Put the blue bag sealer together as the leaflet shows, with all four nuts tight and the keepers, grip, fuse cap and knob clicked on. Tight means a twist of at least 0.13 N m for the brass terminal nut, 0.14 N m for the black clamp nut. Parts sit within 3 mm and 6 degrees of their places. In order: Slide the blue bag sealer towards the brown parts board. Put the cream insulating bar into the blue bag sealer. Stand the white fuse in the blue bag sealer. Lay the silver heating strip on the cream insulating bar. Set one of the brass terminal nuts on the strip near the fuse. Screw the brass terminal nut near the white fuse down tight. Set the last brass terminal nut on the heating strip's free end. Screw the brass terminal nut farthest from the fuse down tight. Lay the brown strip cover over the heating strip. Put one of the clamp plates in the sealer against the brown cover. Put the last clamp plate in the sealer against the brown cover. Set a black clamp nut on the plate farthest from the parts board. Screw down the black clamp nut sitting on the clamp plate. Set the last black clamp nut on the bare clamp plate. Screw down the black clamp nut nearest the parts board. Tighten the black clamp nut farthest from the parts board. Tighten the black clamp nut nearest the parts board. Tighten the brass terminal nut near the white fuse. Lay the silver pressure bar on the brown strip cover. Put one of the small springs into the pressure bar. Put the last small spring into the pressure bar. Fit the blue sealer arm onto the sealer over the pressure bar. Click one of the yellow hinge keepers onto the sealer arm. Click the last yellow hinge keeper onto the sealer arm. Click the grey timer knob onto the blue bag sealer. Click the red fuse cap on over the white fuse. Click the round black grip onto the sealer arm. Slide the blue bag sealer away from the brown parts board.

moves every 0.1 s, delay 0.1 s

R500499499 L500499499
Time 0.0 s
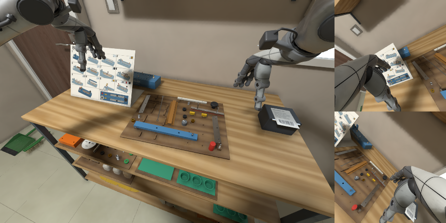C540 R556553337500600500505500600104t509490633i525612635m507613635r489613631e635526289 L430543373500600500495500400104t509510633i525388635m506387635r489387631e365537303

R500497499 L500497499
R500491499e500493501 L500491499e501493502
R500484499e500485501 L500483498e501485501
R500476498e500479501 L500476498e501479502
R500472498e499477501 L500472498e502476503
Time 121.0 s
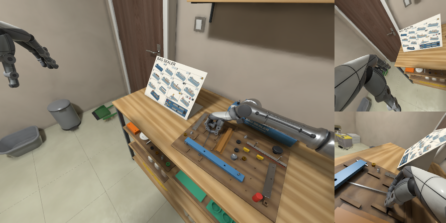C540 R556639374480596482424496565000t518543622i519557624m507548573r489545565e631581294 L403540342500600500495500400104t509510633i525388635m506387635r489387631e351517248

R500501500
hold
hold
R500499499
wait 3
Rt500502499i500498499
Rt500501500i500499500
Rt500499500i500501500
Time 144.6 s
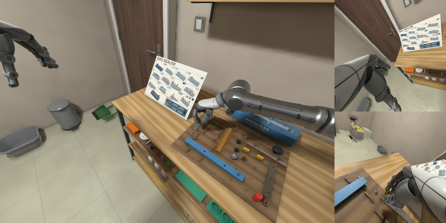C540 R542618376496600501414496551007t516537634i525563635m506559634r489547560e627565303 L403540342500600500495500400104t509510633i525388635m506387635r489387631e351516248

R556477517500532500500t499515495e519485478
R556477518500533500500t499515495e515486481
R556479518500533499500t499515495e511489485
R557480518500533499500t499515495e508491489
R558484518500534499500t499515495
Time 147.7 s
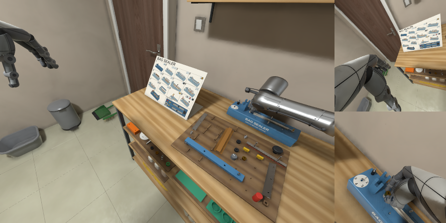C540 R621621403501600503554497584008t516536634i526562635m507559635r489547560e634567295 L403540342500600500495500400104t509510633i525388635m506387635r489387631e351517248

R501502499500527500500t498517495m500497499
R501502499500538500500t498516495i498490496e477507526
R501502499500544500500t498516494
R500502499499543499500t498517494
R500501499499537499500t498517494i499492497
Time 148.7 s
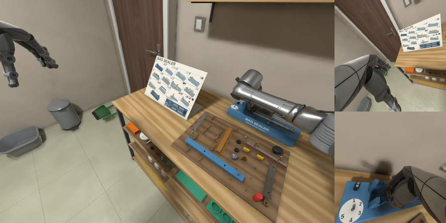C540 R621621403503600501599496516008t516536634i525561635m506559635r489547560e617572311 L403540342500600500495500400104t509510633i525388635m506387635r489387631e351516248

Rt499504499i500498499m500499500
Rt500500499i500501500m500501500
Rt500499500
R501501499502500501500i500501500m500501500
R501500498508498502500t500499500i500501500m500501500
R501499497514496502500t500498500i500503500m500503500
R501498496517494502500t499496500i500505500m500508500r500499503e525504474
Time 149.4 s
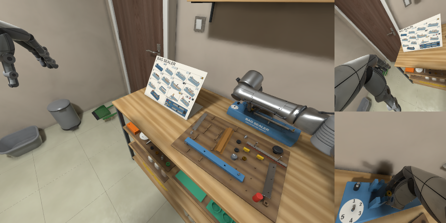C541 R621622403502600506599497517012t516534634i526563635m506561635r489547560e619572309 L403540342500600500495500400104t509510633i525388635m506387635r489387631e351516247

R501498496517494503500m500510500r500497506
R500498497512496503500t500499500m500507500r500497507
Rt500502500i500501500m500502500r500498507
Rm500499500
Rr500500503
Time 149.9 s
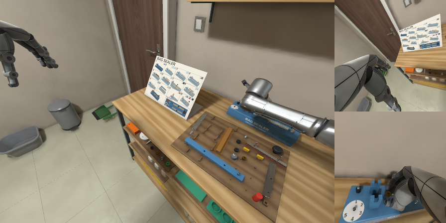C540 R620621403498596528597496523022t515531634i526568635m506571635r489543568e629574299 L403539342500600500495500400104t509510633i525388635m506387635r489387631e351517248

hold
hold
hold
R500499498
hold
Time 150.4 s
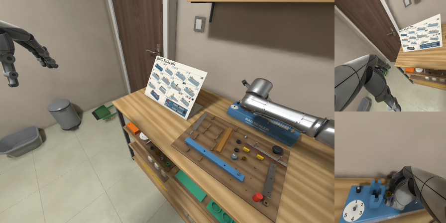C540 R620621403497596528597496523020t516532634i526568635m506569635r489543571e629574299 L403540342500600500495500400104t509510633i525388635m506387635r489387631e351517248

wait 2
Rt500499500i500503501m500499500
Rt498490502i498513503m500493496
Rt496475502i498528503m499480475
Rt495468500i495534499m500479458
Rt495470497i492528496m500487459
Rm501498477
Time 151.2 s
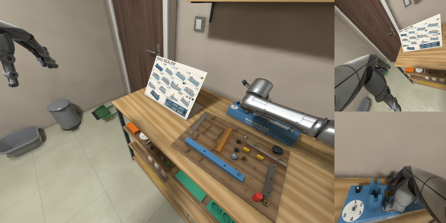C540 R620621403497596527597496523048t511508636i523597638m505549608r489543571e629574299 L403540342500600500495500400104t509510633i525388635m506387635r489387631e351517248

Rt499491498m501499491
Rm501500494
hold
Rt501505501i500497501m500501497
Rt501509501i499493501
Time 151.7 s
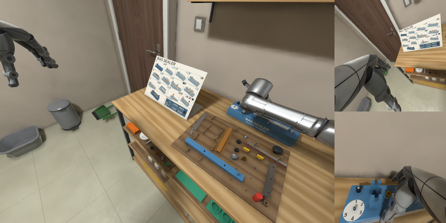C540 R620621403497596527597496523073t509490633i517612634m507547581r489543571e629574299 L403540342500600500495500400104t509510633i525388635m506387635r489387631e351517248

Rt502511501i500491501
Rt502510500i500490500
Rt502509500i500491500
Rt502509500i500490500
Rt502510500i500490500
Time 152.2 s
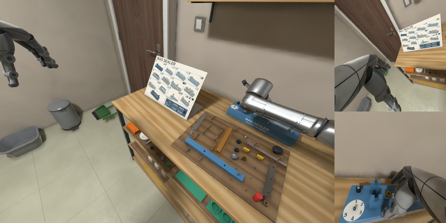C540 R620621403497596527597496523051t511505634i516598636m507547580r489543571e629574299 L403540342500600500495500400104t509510633i525388635m506387635r489387631e351517248

Rt502510500i500490500
Rt502509500i500490500
Rt502508500i500489500
Rt501508500i500495500
Ri500495500
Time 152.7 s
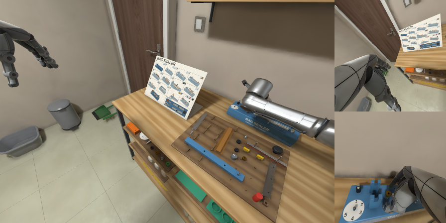C540 R620621403497596527597496523028t514520634i516581636m507547580r489543571e629574299 L403540342500600500495500400104t509510633i525388635m506387635r489387631e351517248

Rt499500499i500494499
Rt500499500i500498500
Rt499500500i500499500
Rt500507499i500494499m500500499r500500499
Rt500501500i499500500m499500500r500500501
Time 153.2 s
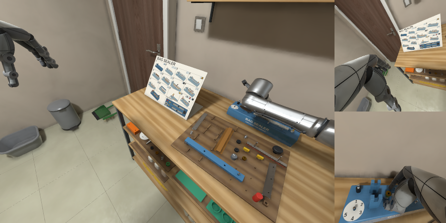C540 R620621403497596527597496523022t514523634i517576635m507547580r489543571e629574299 L403540342500600500495500400104t509510633i525388635m506387635r489387631e351517248

Rt500500501i500502500m500500501r500500501
Rt500498501m500500501
Ri500501500
hold
Rt501505500i500497500
Rt501507500i500496500
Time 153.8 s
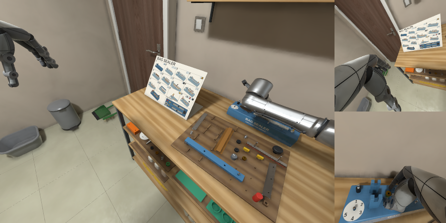C540 R620621403497596527597496523018t515526635i517575635m507547581r489543572e629574299 L403540342500600500495500400104t509510633i525388635m506387635r489387631e351517248

R500499499500499500500i500496500
R500499499500498500500i500496500
R501499499502489501500t500503499m500500499r500500499
R503499498505474502500t501508498i501492498m500500498r500500498
R505500498507460504500t500499500i499499500m500501500r499500500e530490460
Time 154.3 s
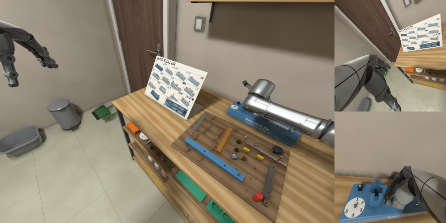C541 R620621403494596528594496534009t516534634i517570635m507547580r489543571e631574297 L403540342500600500495500400104t509510633i525388635m506387635r489387631e351517247

R505501498508449507500t500502500i500498500m500501500r499500500e530484457
R505500499507449508500t500505499i500496499m500500497r500500497e521481469
R505498500506459507500t500498500i500501500m500500501r501500501
R504498501504468506500
R504498501503471506500t499496501i499503501m500500502r500500502
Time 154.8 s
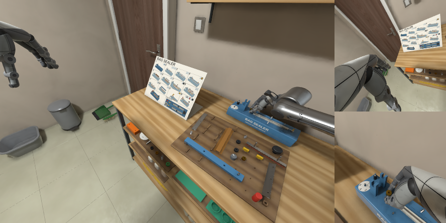C540 R621623403463591520543498590007t516534634i517568635m507547579r489543570e642567282 L403540342500600500495500400104t509510633i525388635m506387635r489387631e351517248

R504497502503472506500i500501501
R502496503502471506500e483518525
R501498503501470506500t500501500i500499500e473526536
R499500500500474505500
R498499499500486503500
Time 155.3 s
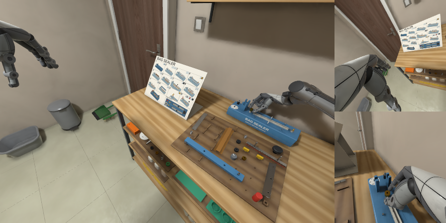C540 R622622404449586500494497600010t515532635i517569636m507547580r489543571e636569291 L403540342500600500495500400104t509510633i525388635m506387635r489387631e351517248

hold
hold
R500498498500500500500
hold
hold
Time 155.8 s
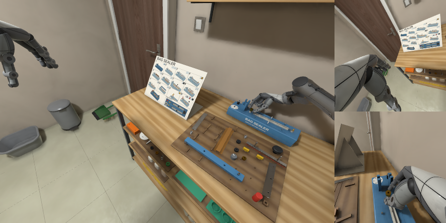C540 R621622403447585496486497599010t516532635i517569636m507547580r489543571e632570297 L403540342500600500495500400104t509510633i525388635m506387635r489387631e351516248

hold
Rt500502500i500497500
Rt501506500i501494500
Ri501493500
Rt501506500i500497500
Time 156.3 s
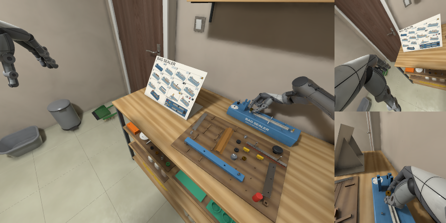C540 R621622403448585496486497599005t516536635i517566636m507547580r489543571e632570297 L403540342500600500495500400104t509510633i525388635m506387635r489387631e351517248

Rt500504499i500494498
Rt501508497i501490496m500500498r500500498
R500499499500501500500t501512495i502486495m500500496r500500497
R501499498500513499500t501512496i502487496r500500497
R501499497500527499500t501512496i502488496m500500497r500500497
R500499494501533500500t501513496i502490497m500500497r500500497
R498499494501531501500t501513497m500500497r500500497
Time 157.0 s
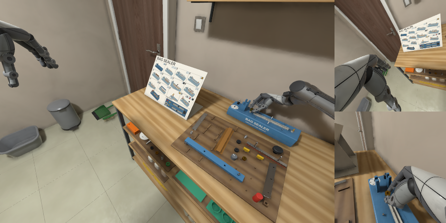C540 R622622403449586508511498599004t516535634i517563635m507548576r489543567e640566285 L403540342500600500495500400104t509510633i525388635m506387635r489387631e351516248

R497499495501528501500t501513496m500500497r500501497e511503478
R496499497501528501500t501512496m500500497r500501497e505520484 Le499503504
R495500497501532500500t501512497i501488496m500500497r500501497e498537490
R494500496500542500500t501512497m500500497r500501497e489547500
R495500497501551500500t501511497m500500497e479549515
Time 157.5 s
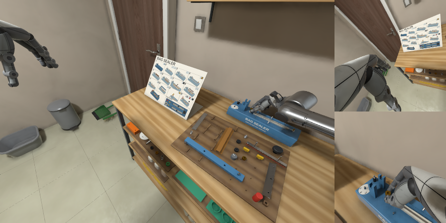C540 R621622403458586531556497583003t516537634i517564636m507548571r489545563e643571278 L403540342500600500495500400104t509510633i525388635m506387635r489387631e351517248

R494499498501558500500t501511497m500501497r500501499e468542533
R493499499501559499500t501511497r500501499e457533549
R494499500500555499500t501512496e449525556
R494499501500546499500t501512496e449517552
R496499500499528499500t501513496i502490496e466507534
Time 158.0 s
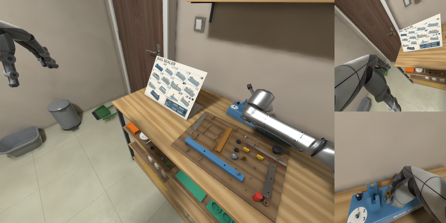C540 R621622402501585553600497502004t516535635i517563636m507549567r489546560e627590293 L403540342500600500495500400104t509510633i525388635m506387635r489387631e351517248

Rt501513496
Rt501512497i502488496
Rt501512496
Rt500508498i501492498
Rt500502499i500498499
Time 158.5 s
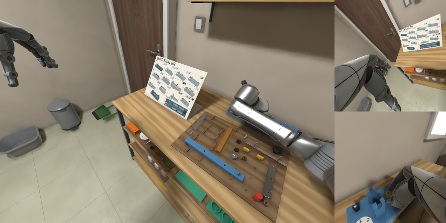C540 R620622402514585551598497478004t516536634i517564635m507549567r489546560e619592301 L403539342500600500495500400104t509510633i525388635m506387635r489387631e351517248

R501499500500499500500t500499500i500500499
R501499500500498500500
R501499499500493500500t500499500i500501500
R502499498500480500500t500499500
R505500498500466500500t500497500i500502500
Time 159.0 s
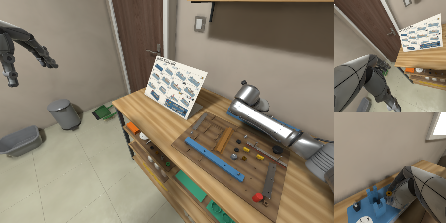C540 R620621403512585551598496483007t516535634i517566635m507549567r489546560e621592300 L403540342500600500495500400104t509510633i525388635m506387635r489387631e351517248

R507499499500453501500i500502500e543481454
R507499499500445501500m500500501r500499501e543472452
R505498499500442501500m500499505r500498505e535466462
R504498500500444501500m500499504r500499506e524462478
R504496502502454501500m500499507r500499506e513463494
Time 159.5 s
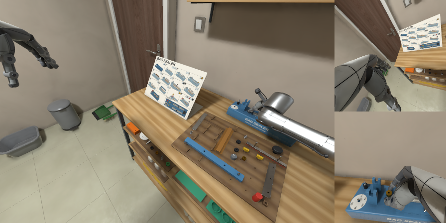C540 R620623403472586542580497560010t515532634i517569635m507548569r489545562e639581280 L403540342500600500495500400104t509510633i525388635m506387635r489387631e351516248

R505496502502464502500m499500505r500499506
R505497501501470501500m499501504
R504496502501471500500m500500502r500500503
R502496503501470500500m500500502e484507528
R500496504500467500500m500500502r500500501e473519538
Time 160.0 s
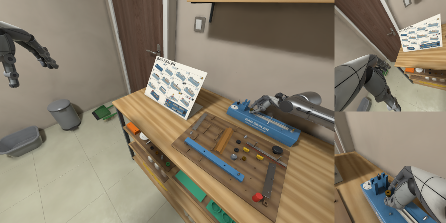C540 R622622404450585514521497598010t515532634i517569635m507547577r489544571e640568286 L403540342500600500495500400104t509510633i525388635m506387635r489387631e351517248

R498498502500471501500m500500502e470516541
R497499499500483501500m500500502
R498498498
Rm500500501
hold
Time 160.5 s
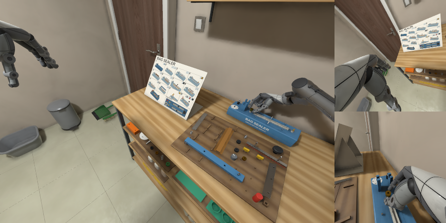C541 R621622403447585497488496599010t515532634i517569635m507547579r489544571e633572295 L403540342500600500495500400104t509510633i525388635m506387635r489387631e351516247

hold
hold
R499500500
hold
R499499499
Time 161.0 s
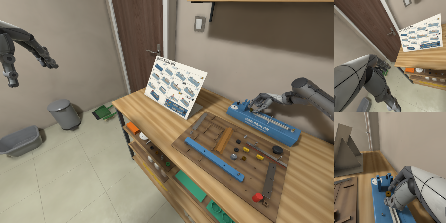C540 R621622404447585497489496599010t515532634i517569635m507547580r489544571e632572295 L403540342500600500495500400104t509510633i525388635m506387635r489387631e351516247

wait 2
Rt501503500i500497500
Rt501505500i500495500
Rt501505500i500495500
Rt500499500i500495500
Rt500502499i500499499
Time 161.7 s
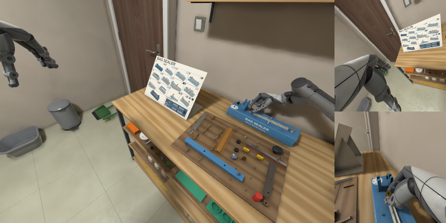C540 R621622404447585497489496599006t516533635i517565636m507547580r489544571e632572296 L403540342500600500495500400104t509510633i525388635m506387635r489387631e351516248

Rt501507498i501495498r500500499
Rt501512497i501491497m500500497r500500497
Rt502514496i502489497
R500499499500505500500t501513497m500500497r500500497
R501499498500518499500t501513497m500500497r500500497
R501499495500530499500t501513497m500500497r500500497
